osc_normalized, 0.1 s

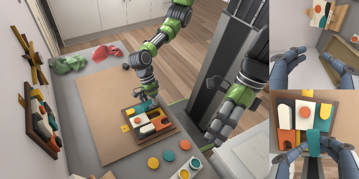R 447 60 883, 0 -3 -100, 21 -98 3, 26, tips 0 -22 145, 12 21 146, -12 20 146. L 460 395 1161, 79 36 -50, -46 -21 -86, 38, tips 0 28 145, 12 -27 147, -12 -27 147. Base. Camera 700 478 1542, -27 -60 -76, -91 42 -1

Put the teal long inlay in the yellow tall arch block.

[-0.019, 0.033, -0.035, 0.004, -0.003, -0.054, 0.82, 0.000, 0.000, 0.000, 0.000, 0.000, 0.000, 0.000, 0.000, 0.000, 0.000, 0.000, 0.000, 0.000, 0.000, 0.000, 0.39, 0.000, 0.000, 0.000, 0.000, 0.000, 0.000, 0.000, 0.000, 0.000, 0.000, 0.000, 0.000]
